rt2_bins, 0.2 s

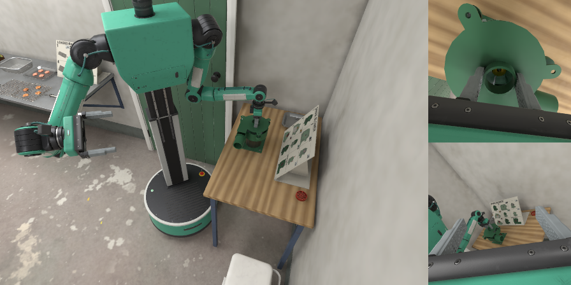R 480 -227 647, 9 99 -11, 91 -13 -40, 110. L 163 504 177, 1 0 -100, 86 -52 1, 49. Base. Camera 1106 -127 1151, -65 25 -72, 37 93 -2

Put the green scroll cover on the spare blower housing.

0 128 128 128 128 128 128 0 128 128 125 128 128 128 165 128 128 128
